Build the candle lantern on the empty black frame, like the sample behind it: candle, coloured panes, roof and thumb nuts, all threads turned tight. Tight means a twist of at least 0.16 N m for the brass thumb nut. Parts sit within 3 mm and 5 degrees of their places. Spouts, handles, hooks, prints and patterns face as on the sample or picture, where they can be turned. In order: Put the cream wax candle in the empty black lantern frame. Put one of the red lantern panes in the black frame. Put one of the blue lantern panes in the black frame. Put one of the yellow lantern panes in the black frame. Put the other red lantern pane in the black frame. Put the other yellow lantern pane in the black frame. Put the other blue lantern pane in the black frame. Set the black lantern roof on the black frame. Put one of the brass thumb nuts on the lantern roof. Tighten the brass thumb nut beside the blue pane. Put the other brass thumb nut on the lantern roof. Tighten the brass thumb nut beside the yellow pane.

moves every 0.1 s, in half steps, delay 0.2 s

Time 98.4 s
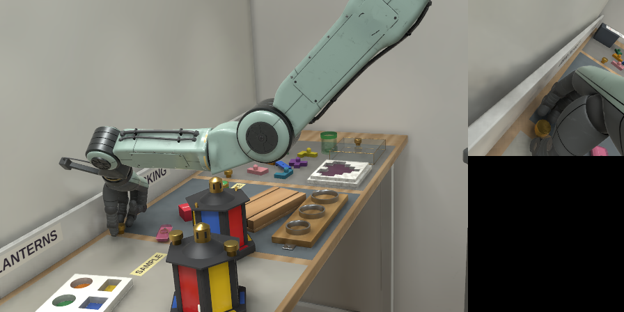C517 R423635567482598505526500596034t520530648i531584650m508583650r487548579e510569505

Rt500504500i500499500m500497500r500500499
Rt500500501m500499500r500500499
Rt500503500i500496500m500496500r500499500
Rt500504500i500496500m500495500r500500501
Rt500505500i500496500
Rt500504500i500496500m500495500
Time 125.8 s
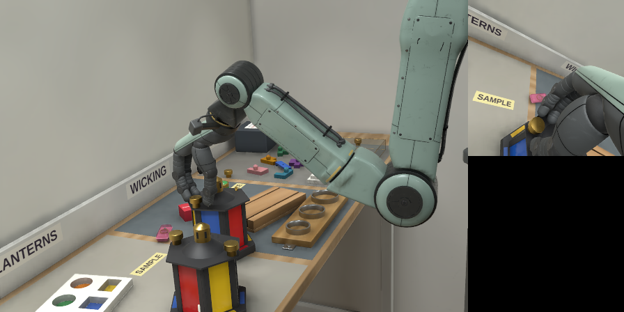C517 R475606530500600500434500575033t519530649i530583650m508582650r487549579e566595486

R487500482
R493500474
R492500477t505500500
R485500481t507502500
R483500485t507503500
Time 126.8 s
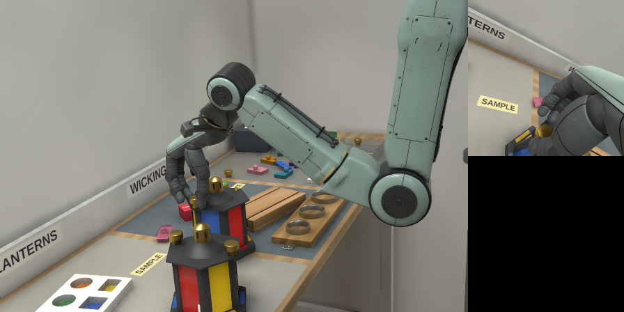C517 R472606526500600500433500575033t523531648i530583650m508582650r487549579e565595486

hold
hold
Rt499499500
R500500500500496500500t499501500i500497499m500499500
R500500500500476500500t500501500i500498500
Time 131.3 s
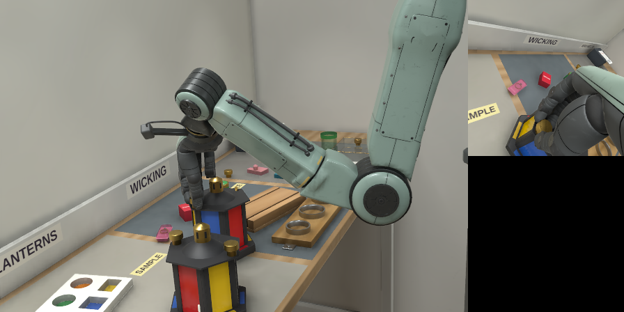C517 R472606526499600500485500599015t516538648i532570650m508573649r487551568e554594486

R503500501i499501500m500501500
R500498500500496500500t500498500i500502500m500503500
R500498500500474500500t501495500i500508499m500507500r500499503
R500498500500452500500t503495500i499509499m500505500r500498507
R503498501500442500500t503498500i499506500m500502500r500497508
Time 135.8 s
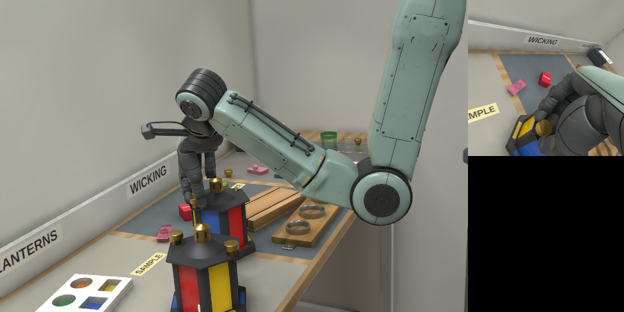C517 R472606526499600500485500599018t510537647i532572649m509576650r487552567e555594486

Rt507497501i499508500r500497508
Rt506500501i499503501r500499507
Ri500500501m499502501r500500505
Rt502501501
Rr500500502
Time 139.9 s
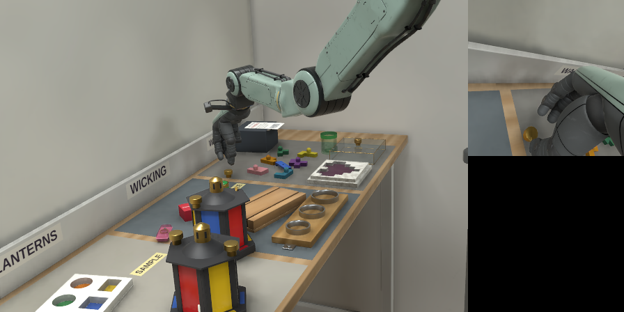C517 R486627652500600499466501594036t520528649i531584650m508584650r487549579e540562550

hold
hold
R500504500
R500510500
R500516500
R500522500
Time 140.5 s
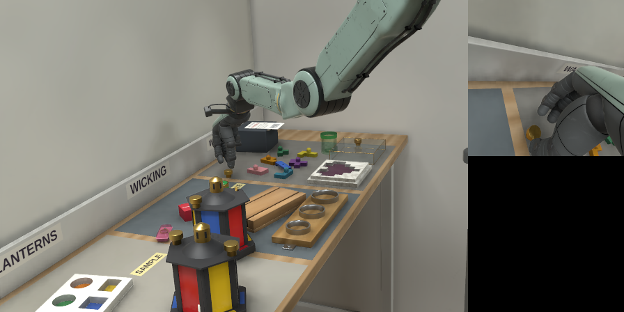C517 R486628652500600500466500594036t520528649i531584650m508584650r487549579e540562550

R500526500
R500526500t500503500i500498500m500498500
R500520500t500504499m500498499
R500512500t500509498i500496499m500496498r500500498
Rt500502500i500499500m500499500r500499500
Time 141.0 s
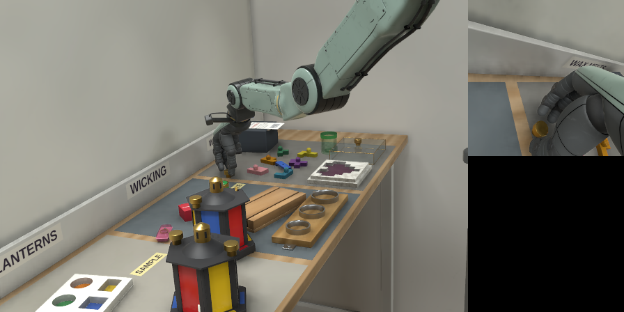C517 R486634652500600500466500594034t520530649i531583650m508583650r487549579e540560551

Rt500504500i500497500m500498500r500500499
Rt500497501i500500501m500501501r500500501
Rt500501500i500496500m500497500
Rt500503500i500494500m500496500r500500501
Rm500495500
Rt500504500i500494500m500496500
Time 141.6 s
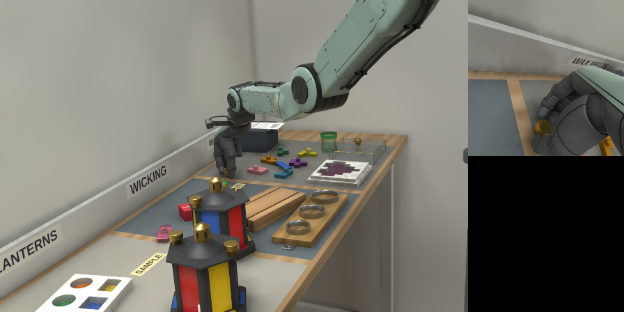C517 R486635652500600500466500594025t520534649i531578650m508579650r487548579e540560551

Rt500498500i500494500m500496500
Ri500499499m500495500
Rm500495500
Rm500495500
Rt500507499i499496500m500499499
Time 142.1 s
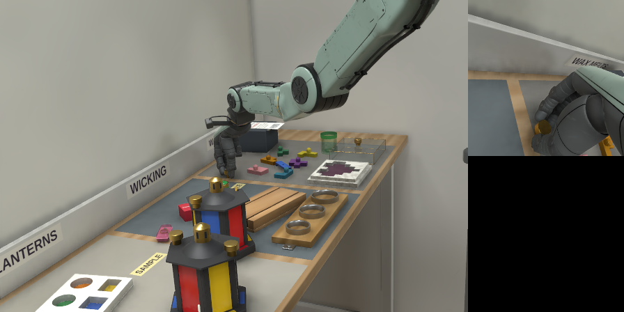C517 R486635652500600500466500594019t520534649i531572650m508572650r487548579e540560551

Rt500512497i499493499m500498498r500500497
Rt501515496i499492498m500496497r500500496
Rt501511497i499494498m500496498
R500492500i499493498r500500497
R500478500r500500497
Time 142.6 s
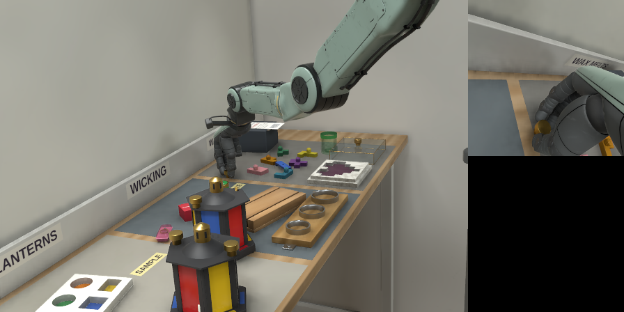C517 R486635652500600500466500594016t519536648i531571650m508571649r487548576e540560551

R500454500501494502500r500500497
R500432500500488500500r500501497
R500412500500484500500m500495498r500501497
R500400500500480500500t502513497i498493498r500501497
R501402494498478501500t502514497i498492498m499494498r500501497
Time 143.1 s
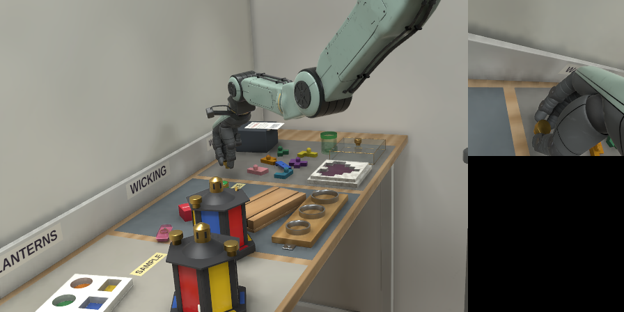C517 R486623652500600500461500592016t519536648i531571650m508571649r487549572e542563550

R500410486498478501500t502515496i498491497
R503432463499478498500r500501498
R503458437499478498500m500494497r500502499
R505482414498476501500
R505494400498476501500
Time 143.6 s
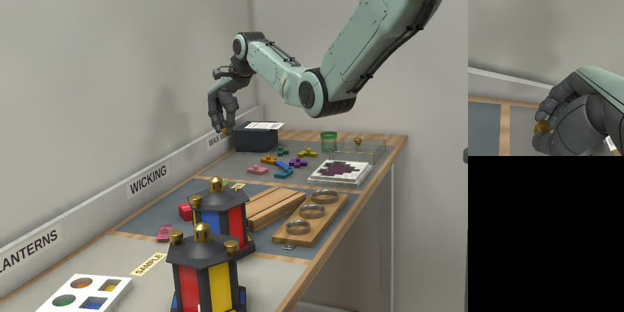C517 R486601646500600501443499582015t519536648i531571650m507571650r487551568e544566547

R505500395497478499500
R506502397497478499500
R508502396497478499500
R506502394497478499500
R505500395497476499500
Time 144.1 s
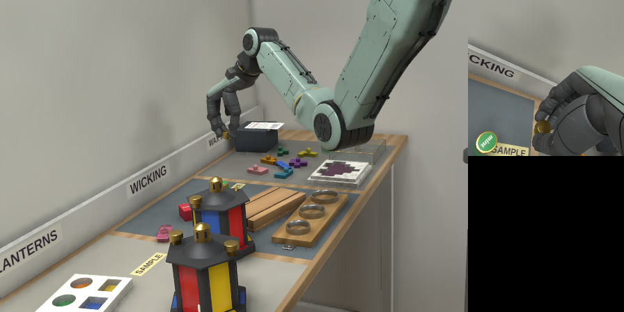C517 R488599619499600501426499568015t519536648i531571650m508571649r487552567e551580531

R506500397497476499500
R506502397497478499500
R505502395496478498500
R506500394497478499500
R508500396497478499500
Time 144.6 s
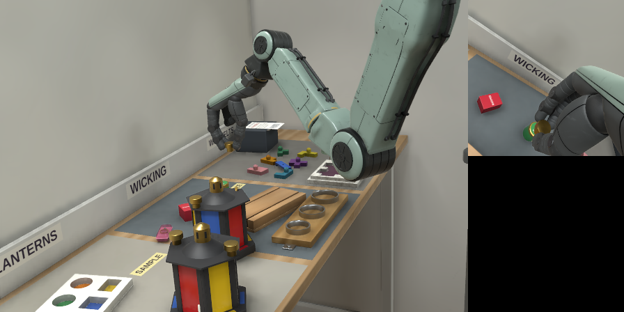C517 R490599590499600501414499551015t519536648i531571650m508571649r487552567e556589514

R506502394497476499500
R505502395497476499500
R504502398497478499500
R505502402497480499500
R505508421497482499500
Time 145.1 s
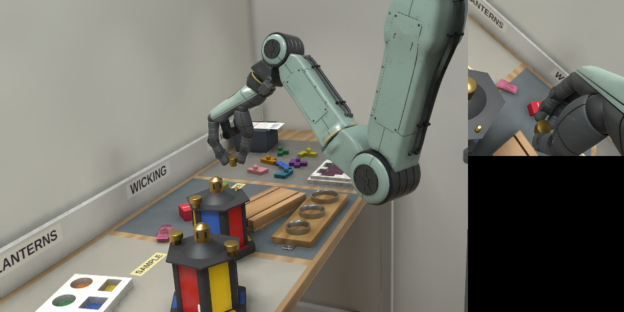C517 R492599561500600501405499531015t519536648i531571650m508571649r487552567e564594499

R504512443497488499500
R502514470497494499500t503512497m500496499
R501512490t503510498i499493498m500497499
R499508498
hold
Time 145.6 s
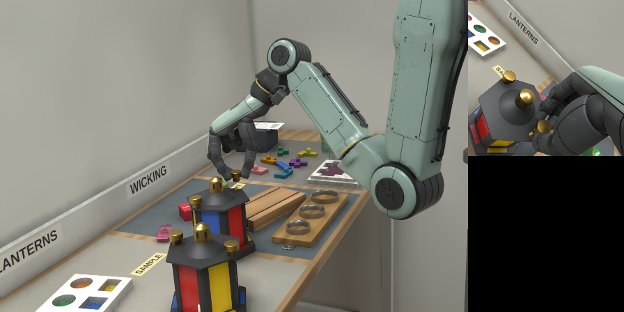C517 R493601545500600500402500520015t519536648i531571650m508571650r487552567e568595491

Rt501510497i498492497
hold
hold
R500502500
R498504501
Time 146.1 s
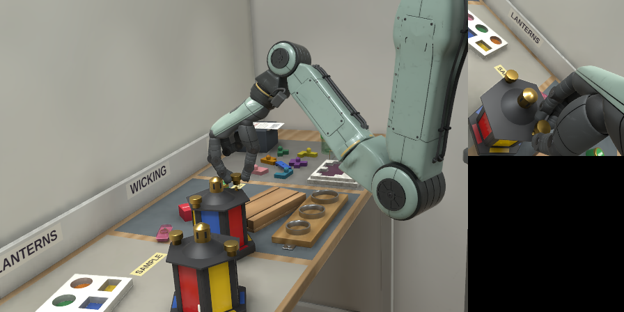C517 R493602545500600500402500520016t519536648i531571650m508571650r487552567e568595491

R498506501
R499506503
R501508502
R500508500
R499508498
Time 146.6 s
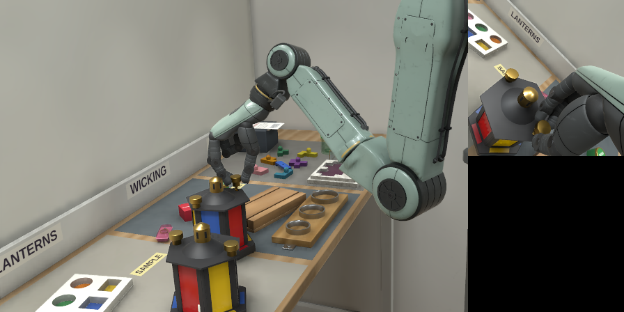C517 R493603546500600500402500520016t519536648i531571650m508571650r487552567e569595491

R500508500
R500506500
R500502500500504500500
R503502501500520500500t503511498
R503502501500540500500
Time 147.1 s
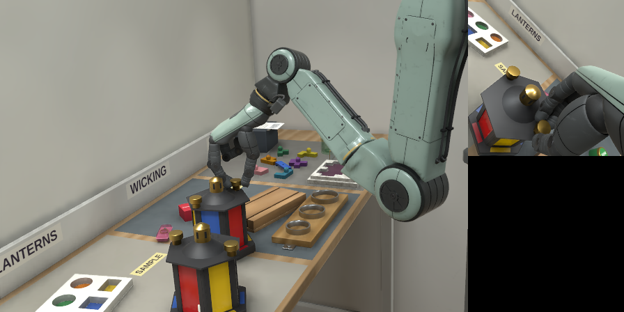C517 R492605545500600500402500520016t519536648i531571650m508571649r487552567e570595490

R503502501500548500500t503512497i499492497
R502502499500550500500t502513497i498491497m500496499
R500502500500550500500t502515496i498490497m500495498
R500502500500546500500t503514496
R502502499502528499500
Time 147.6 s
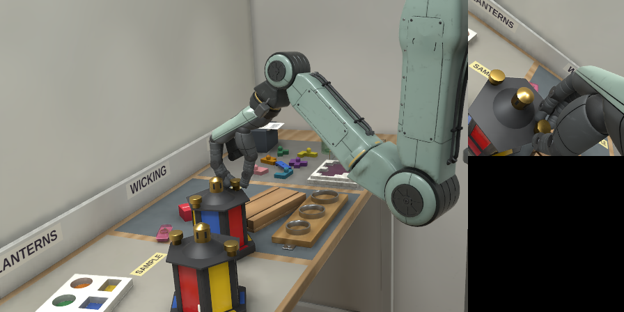C517 R493605545500600499417500556015t519536649i531571650m508571650r487552567e574596484

hold
hold
Rt502511497i499492497m500496498
R500500500t501504499i499497499m500499499
Rt500499500i500501500m500501500
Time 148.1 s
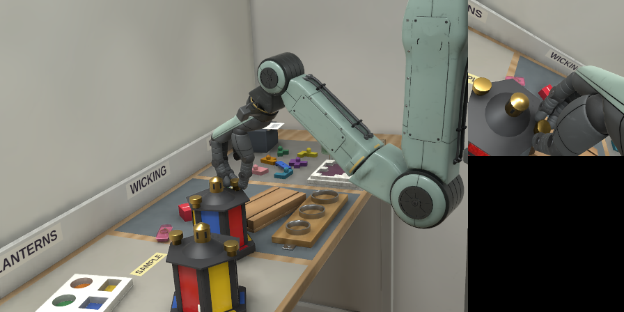C517 R493605545500600500428499570015t519536648i531571650m508571650r487552567e574596484

hold
Rt500499500i500501500m500501500
R499500498i500501500m500501500
Rt500497500i500503500m500503500
Rt500494500i499509500m500509500r500498503
Rt500494500i499509500m500511500r500497507
Rt500497500m500507500r500497508
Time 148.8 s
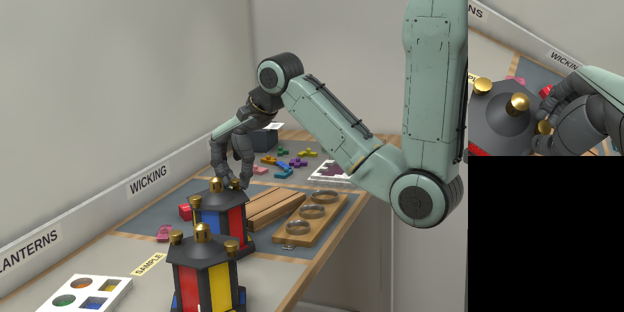C517 R493605545500600500428500570025t519532649i531577650m508577650r487552568e574596484

Rm500502500r500499507
R502498503t500501500m500499500r500499505
R512498519
R517498534r500500502
R500500538
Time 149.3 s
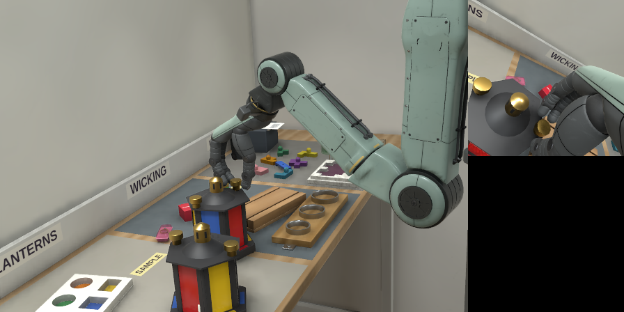C517 R494605548500600500428500569034t519529649i530583650m508583650r487548579e574596484

R480502532
R481502507
R493502481
R498500471t502500500
R495500470
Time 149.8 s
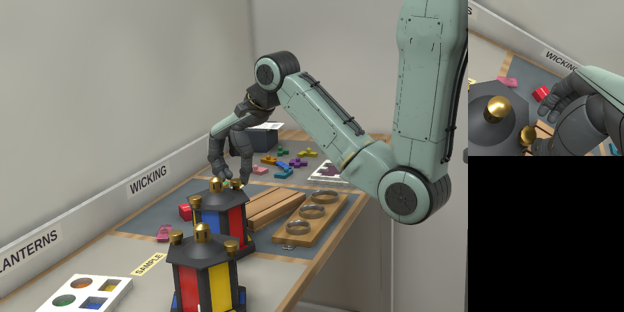C517 R492605551500600500428500570033t516530648i530583650m508583650r487549579e571596487

R487500475t506501500
R485500484t506502500
R511498498t505504500
R537496514t504505500
R519498533t501504500
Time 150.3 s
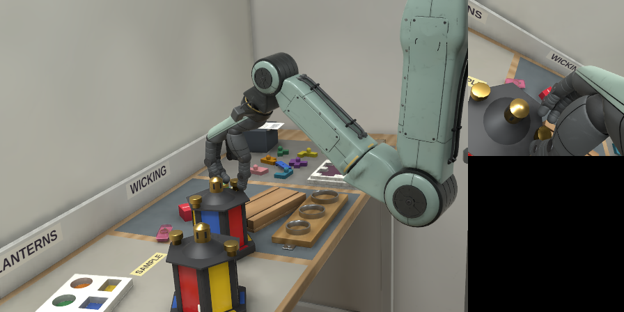C517 R491605547500600500428500569036t521528649i530583650m508583650r487549579e573596485

R486504542t498501500
R479504516t497499500
R490502485
R498500471
R495500470
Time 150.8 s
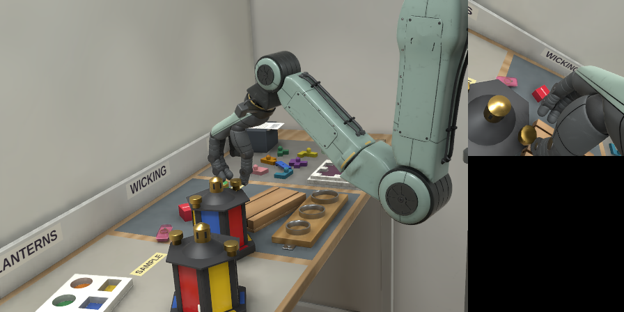C517 R492605552500600500428500570033t516530648i530583650m508583650r487549579e571596487

R487500475t506500500
R483500485t506502500
R511498498
R536496513t503506499
R519498530
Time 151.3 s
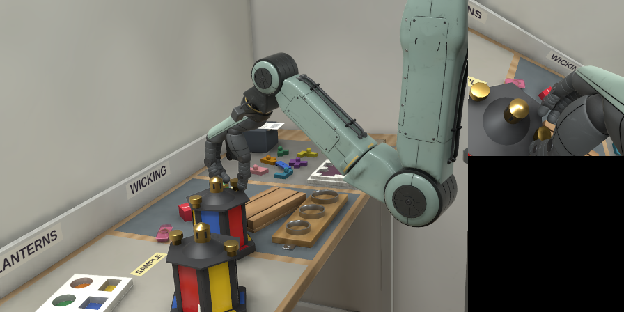C517 R491605547500600500428500569037t521527649i530583650m508583650r487549579e573596485

R488504541t499501500
R480504517t498499500
R489502486
R495500470
R497500469
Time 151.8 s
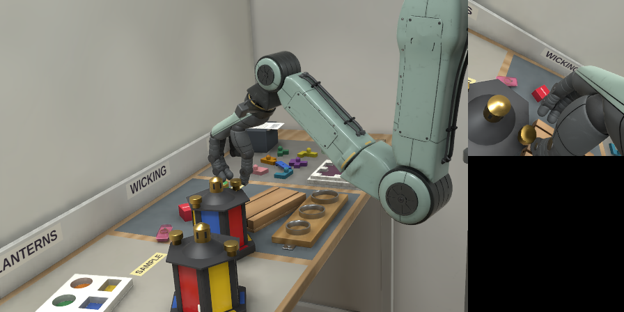C517 R492605551500600500428500570034t515530648i530583650m508583650r487549579e571596487

R488500474t506500501
R482500483t506502501
R511498498t505504500
R537498514
R520500532t501505499
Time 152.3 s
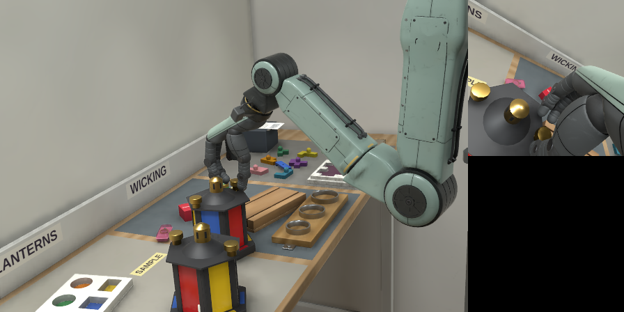C517 R491605547500600500428500569036t521527649i530583650m508583650r487549579e573596485

R487502539t499501500
R479502516t498500500
R489502486t498499500
R496500472
R497500469t504499500
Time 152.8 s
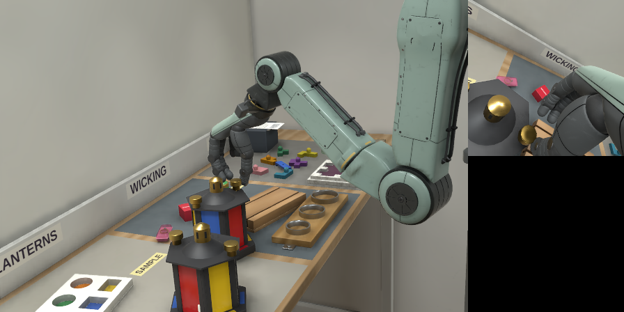C517 R492606552500600500428500570033t516530648i530583650m508583650r487549579e571596487

R487500473t506500500
R482500483t506502500
R511500498t505504500
R537498514t504506499
R520498532
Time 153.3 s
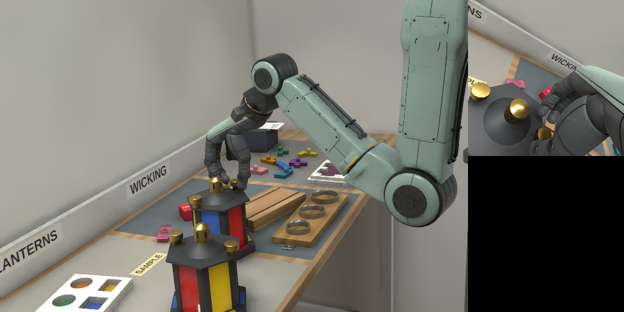C517 R491606547500600500428500569036t521527649i530583650m508583650r487549579e573596485

R488502541t499501500
R479504516t497499500
R489502486
R496500472
R496500467t504499501
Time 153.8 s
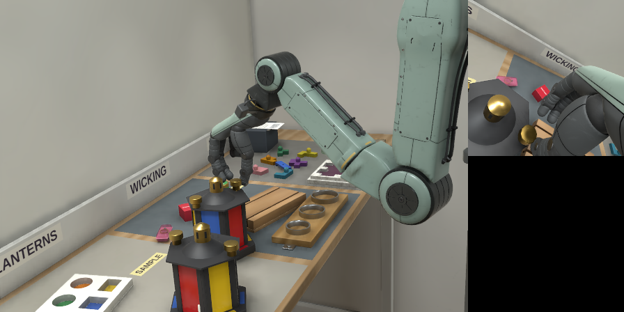C517 R492606552500600500428500570033t516530648i530583650m508583650r487549579e571596487

R487500473t506500501
R481500481t507502501
R498500489
R519500493t504506499
R518500495
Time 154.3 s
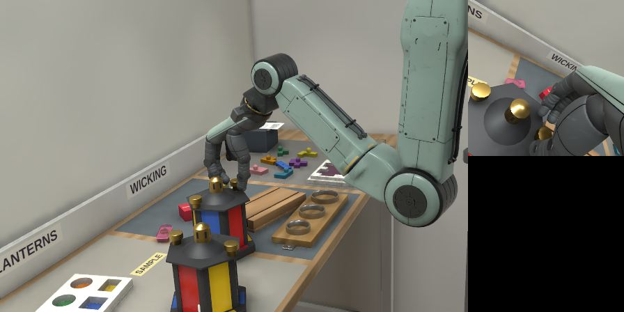C517 R491606546500600500428500569035t521528649i530583650m508583650r487549579e573596485

R508500497t499501499
Rt497499500
hold
hold
hold
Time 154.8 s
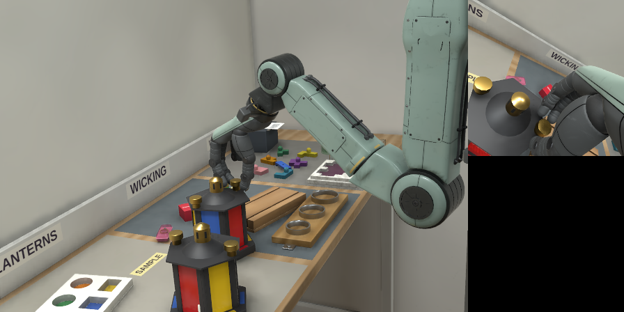C517 R493606545500600500428500570033t520530649i530583650m508583650r487549579e574596483

R513496518
R518494536
R500496540
R480502532
R480502506
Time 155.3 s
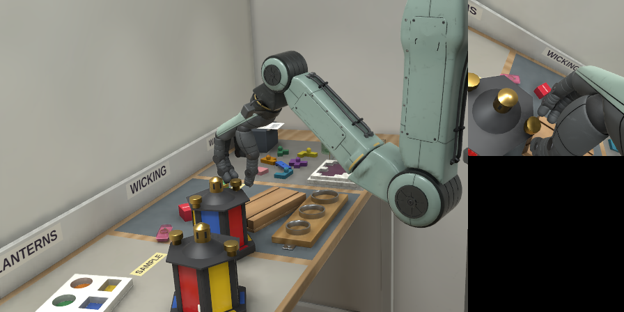C517 R494605551500600500428500569034t520530649i530583650m508583650r487549579e572596486

R492502479
R498498471
R493498471
R485500476t506500500
R485502484t507502500
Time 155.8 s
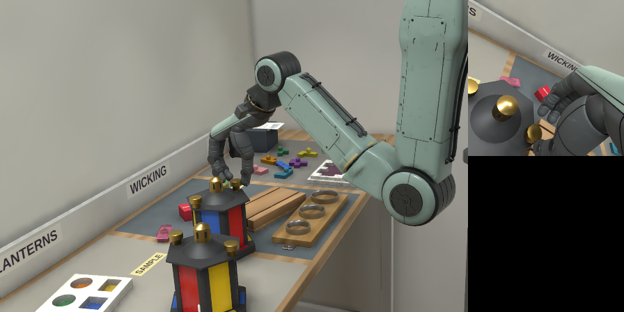C517 R492605549500600500428500569036t514528649i530583650m508583650r487549579e572596486

R511500498t508504500
R536496513t506506500
R520498532t502505499
R488502541t498501500
R479504516t497500500
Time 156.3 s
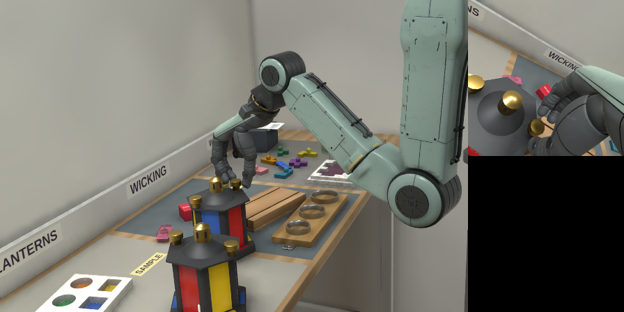C517 R494605550500600500428499570033t523530649i530583650m508583650r487549579e573596485

R489502486t497500500
R496500472
R495500470t503500500
R487500475t506500500
R485500484t507502500
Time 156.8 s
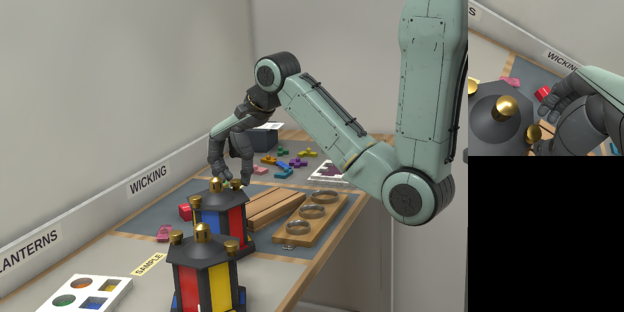C517 R492605549500600500428500569035t514528648i530583650m508583650r487549579e572596486

R510498496t507504500
R535496511t506506500
R519498530t503506500
R488504541t499501500
R480504517t497499500
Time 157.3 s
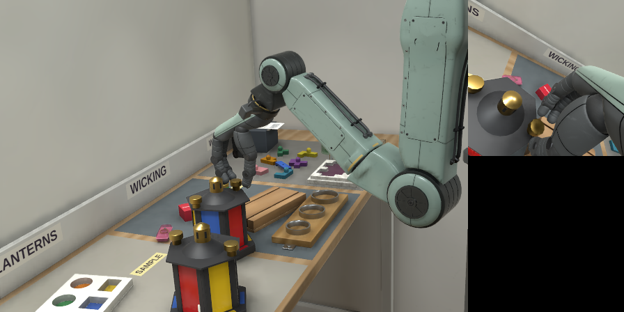C517 R494605550500600500428499570033t523531649i530583650m508583650r487549579e573596485

R489502486
R495500470
R495500470
R487500475t506501500
R485500484t507502500
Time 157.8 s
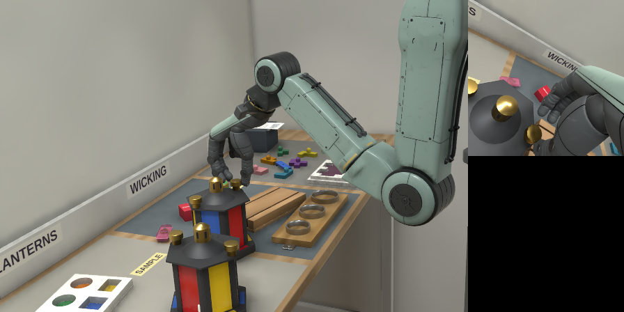C517 R492605549500600500428500569036t515528649i530583650m508583650r487549579e572596486

R511498498t507504499
R535496511t506506499
R519498530t502506499
R487502539t499501500
R479504516t497499500
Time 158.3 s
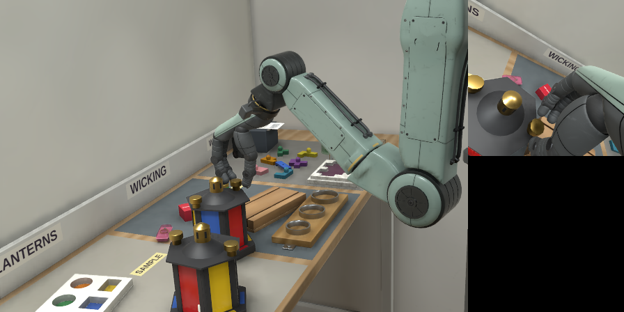C517 R494605550500600500428499570033t523531648i530583650m508583650r487549579e573596485

R489502486
R496500472
R495500470t504500501
R487500475t506501501
R485500484t507503501
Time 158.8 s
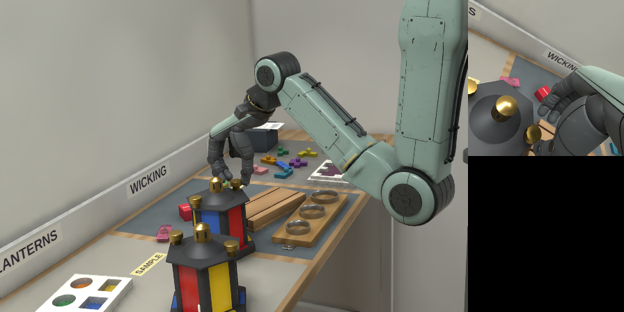C517 R492605549500600500428500569036t515527648i530583650m508583650r487549579e572596486

R510500496t506505500
R535498511t505507499
R519498530t502506499
R488502541t499502500
R480504517t498499500
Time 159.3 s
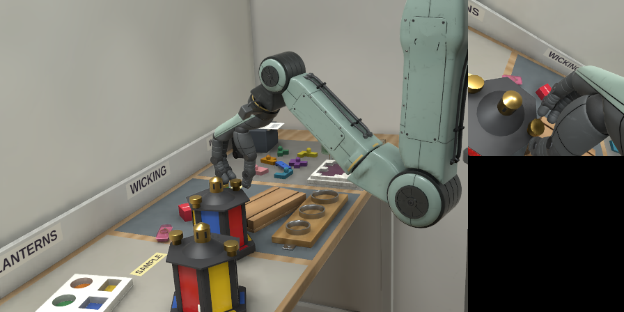C517 R494605550500600500428499570032t522531649i530583650m508583650r487549579e573596485

R489502483t498499500
R495498470
R495498470t504499500
R487500475t507500500
R484502482t508502500
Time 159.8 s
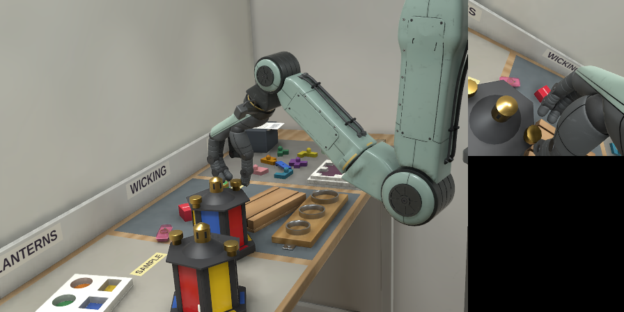C517 R492605549500600500428500569036t514528649i530583650m508583650r487549579e572596486

R499502487t507505500
R517500489t504507499
R519498493t502506499
Rt498501500
hold
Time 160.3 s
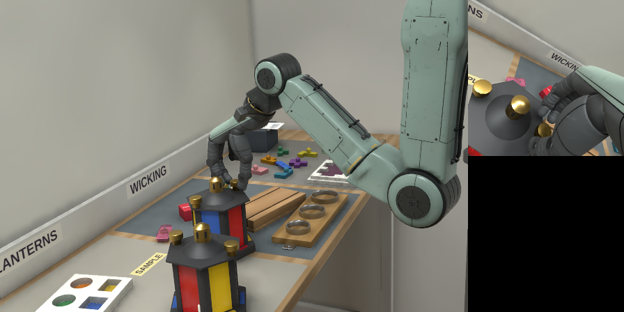C517 R493605545500600500428500569032t522531648i530583650m508583650r487549579e574596484

Rt497498500
hold
hold
R512498519
R519498538
